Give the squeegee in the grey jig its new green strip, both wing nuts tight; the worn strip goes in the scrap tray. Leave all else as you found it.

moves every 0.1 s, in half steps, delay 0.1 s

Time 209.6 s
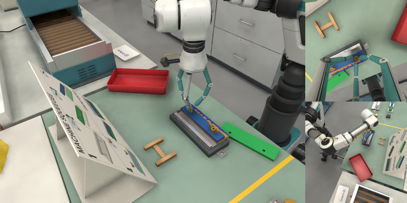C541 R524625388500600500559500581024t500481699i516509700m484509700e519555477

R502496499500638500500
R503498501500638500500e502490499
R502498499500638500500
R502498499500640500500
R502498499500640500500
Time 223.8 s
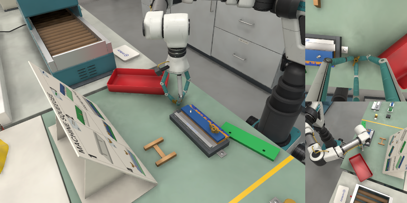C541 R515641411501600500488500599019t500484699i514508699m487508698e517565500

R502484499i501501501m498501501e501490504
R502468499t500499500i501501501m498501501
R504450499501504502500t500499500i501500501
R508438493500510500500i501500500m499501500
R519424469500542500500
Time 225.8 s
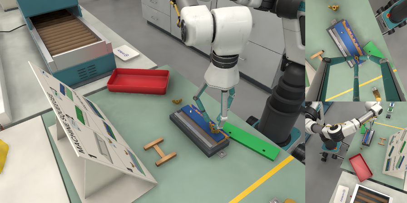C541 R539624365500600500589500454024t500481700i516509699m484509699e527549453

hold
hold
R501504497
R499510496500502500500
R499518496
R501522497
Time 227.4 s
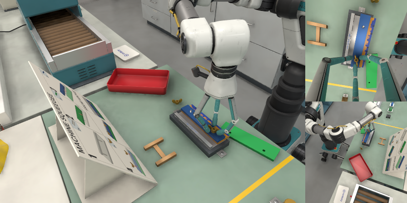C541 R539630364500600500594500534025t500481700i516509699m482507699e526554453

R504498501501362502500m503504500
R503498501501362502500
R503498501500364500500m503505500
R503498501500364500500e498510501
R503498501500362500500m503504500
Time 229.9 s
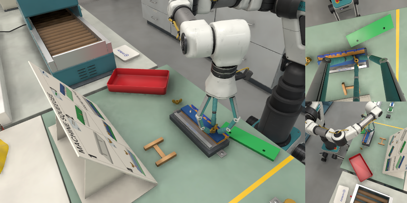C541 R539630365500600500486500401025t500481700i516509699m484510700e525563452

R504480499500526500500
R504466499500552500500m503500500
R504468499500590500500e503478501
R503482501500620500500
R502494499501640502500m498499500
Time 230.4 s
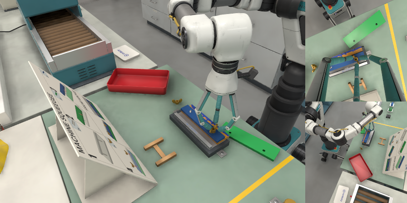C541 R540626364500600500459500409023t500481700i516509699m486511699e526560452

R502498499500646500500
R504498499500646500500
R503498501500646500500
R503498501500646500500
R502498499500648500500e502488499
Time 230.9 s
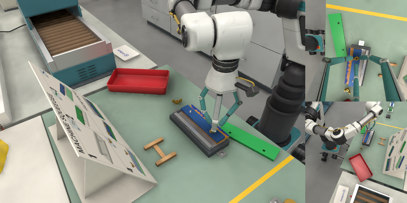C541 R540626364501600500400501492024t500481700i516509699m484510699e526558452

R504498499500648500500
R504498499501648502500
R504498501501646502500
R504498499500646500500
R504496499500646500500
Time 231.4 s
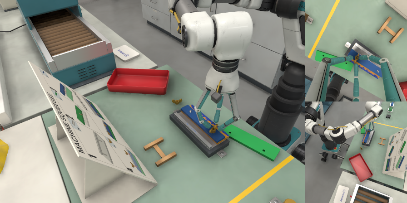C541 R540626364500600500449500586024t500481700i516509699m484510699e526556452

R502498499500648500500
R502498499500648500500e503486501
R504498499500648500500
R504498501500646500500
R504498499501646502500
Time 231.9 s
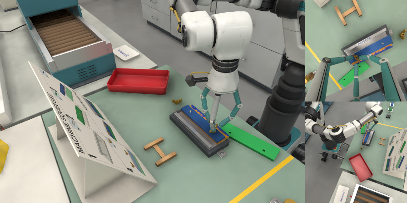C541 R540626364501600500564500577024t500481700i516509699m484510699e527552453

R502498499501648502500
R504498499500648500500
R504496501500648500500
R504498501500642500500e506482498
R504498499500628500500
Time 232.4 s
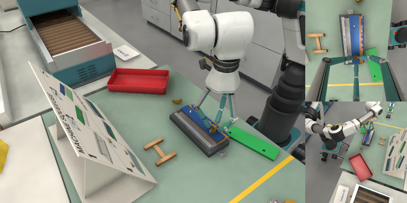C541 R540626364500600500599500488024t500481700i516509699m484510699e527550452

R504502499500606500500
R502516499500566500500
R502528499500526500500
R501526502500484500500
R499512504500448500500
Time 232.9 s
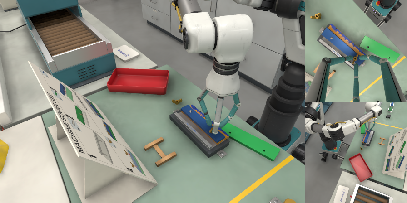C541 R540628364500600500569500428024t500481700i516509699m484510699e528548452

R499500504500408500500
R501498504500378500500
R503498501500360500500
R503498501500354500500i501497500
R501498502500352500500
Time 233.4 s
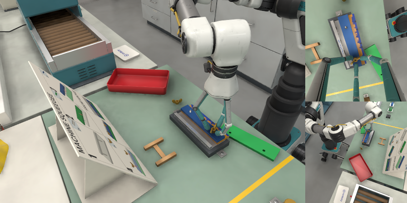C541 R540630364500600500599500487024t500481700i515512699m484510699e527552453

R502498499500352500500i502496500e497514499
R500498500498352501500
R502498499498352501500i502495500
R502498499499352503500
R502498499501352502500i501495500
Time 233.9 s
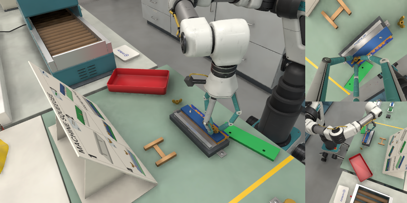C541 R540630365501600500546500589025t500481700i517511700m484510699e526556453

R503498497501352502500
R503498497500352500500i500495500
R504498499500352500500e498510501
R504498499500352500500i499495499
R504498499500352500500
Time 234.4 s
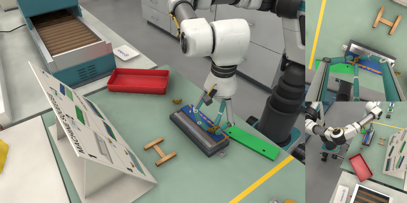C541 R539630365500600500440500580025t500481700i517510700m484510699e526558453

R506498498500352500500
R506498498500352500500i498495499
R506498500500350500500
R504498501500350500500
R504498501502352499500e500504500
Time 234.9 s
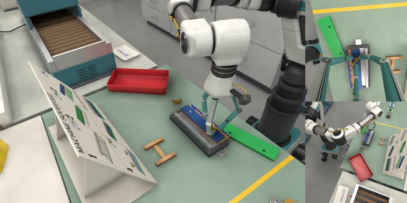C541 R539630364500600500402500481025t500481700i517509700m484510699e525561452

R504498501500352500500
R504498501500356500500
R504498501500370500500
R503498501501394502500i499496499
R502498499501434502500
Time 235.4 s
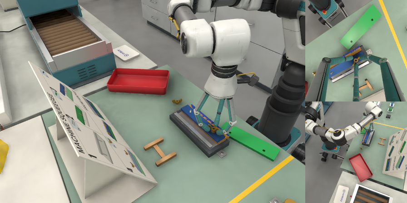C541 R540630364500600500461500408024t500481700i516509700m484510699e525561452

Ri499497499
R503498501500490500500
hold
hold
hold
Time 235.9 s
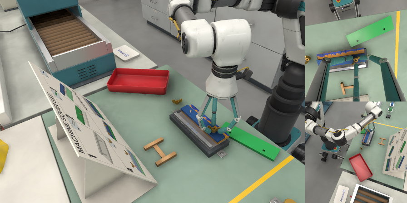C541 R540630364500600500489500401024t500481700i516509699m484510699e525562452

R503480501500524500500
R503466501500552500500
R503466501500590500500
R503480501500618500500i500499500
R504494499502638499500i501502501
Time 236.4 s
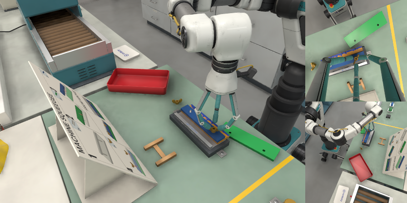C541 R540625365500600500455500411023t500481700i515506699m484510699e525559453

R502498499500644500500i501503501e503490495
R504498499500646500500
R503498501500648500500
R503498501500648500500
R503498501500648500500
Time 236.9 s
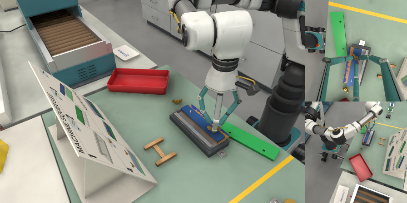C541 R540625365500600500400500498024t500481700i516509700m484510699e526557453

R504498501500646500500e502488499
R504498501500646500500
R503498501501646502500
R503498501500648500500
R502498499500648500500
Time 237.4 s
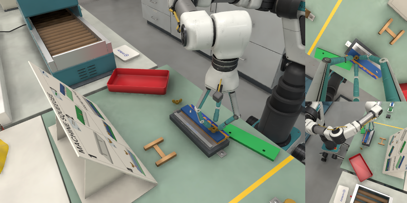C541 R540625365500600500454500589024t500481700i516509700m484510699e526555453

R502498499500648500500
R504498501500646500500e504482499
R504498501501646502500
R504496501501646502500
R504498501500648500500
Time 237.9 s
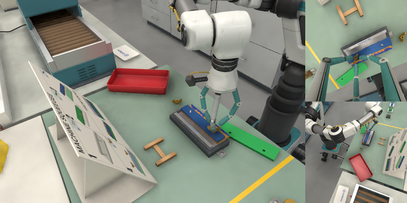C541 R540625365500600500559500581024t500481700i516509700m484510699e527551453

R503498501500648500500
R503498501500648500500
R503496501500648500500
R504498501500644500500
R502498499500630500500
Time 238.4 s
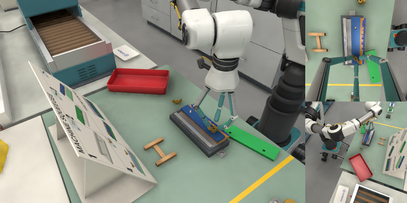C541 R540625365500600500598500482024t500481700i516509700m484510699e528548454

R502500499500608500500e506484498
R502514499500570500500
R502528499500530500500
R503526497500488500500
R501514496500452500500
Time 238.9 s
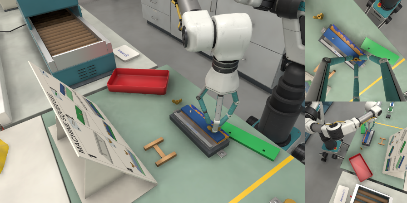C541 R540629365500600500571500430024t500481700i516509700m484510699e528547453

R503502495500412500500
R503498497500382500500
R501498497500362500500
R502498499500356500500
R504498499500352500500
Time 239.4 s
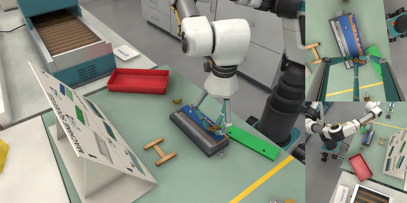C541 R540630365500600500599500487024t500481700i516509700m484510699e527550453

R504498499498352501500
R504498499500352500500t500501500
R504498499500352500500e497514499
R504498499500352500500
R506498500500352500500
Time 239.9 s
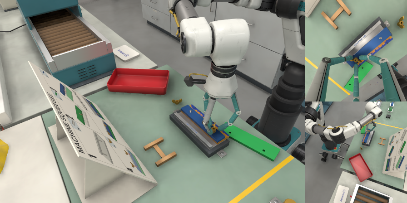C541 R539630364500600500546500589024t500481700i516509700m484510699e526555453

R504498501500354500500
R504498501500354500500
R504498499500352500500
R504498501500352500500e498510501
R504498501500352500500
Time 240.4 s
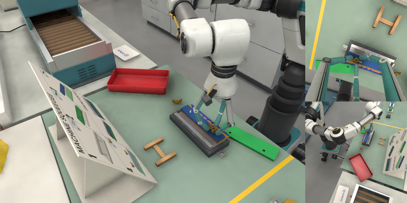C541 R540630364500600500441500580024t500482700i516509700m484510699e526558452

R503498501500352500500
R503498501500352500500
R503498501500354500500
R503496501500354500500
R503498501500352500500
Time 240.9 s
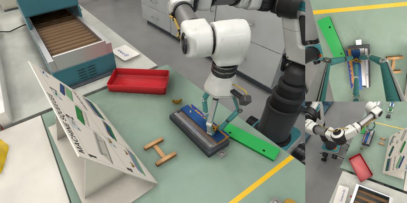C541 R540630364500600500402500482024t500482700i516509700m484510699e526560452

R501498502500352500500e499506498
R502498499500356500500t500499499
R500498500500370500500
R502498499500390500500
R502498499500430500500
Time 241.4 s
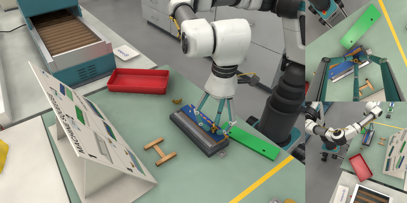C541 R540630364500600500459500409025t500481699i516509700m484510699e525561452

R502496499500466500500t500501500
Rt500501501
hold
hold
R503482501501522502500
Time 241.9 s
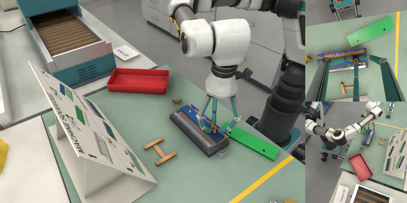C541 R540629364500600500489500401024t500481700i516509700m484510699e525561452

R503468501501550502500t500502500
R502468499500586500500
R502480499500614500500
R502494499500632500500t500499500
R502498499500638500500e501490502
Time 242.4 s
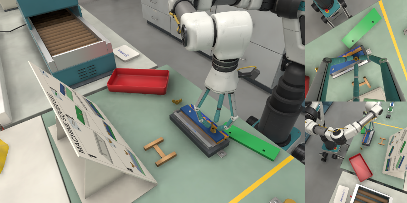C541 R539625364500600501440501420023t500483700i516509700m484510699e526559452

R502498499500638500500
R503496501501638502500
R502498499500640500500
R502498499500640500500
R502498499500640500500
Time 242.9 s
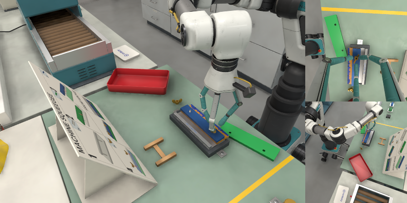C541 R539625364500600500400500502024t500481700i516509700m484510699e526557452

R503498501501638502500e501488504
R503498501501638502500
R503496501501638502500
R502498499500640500500
R502498499498640501500
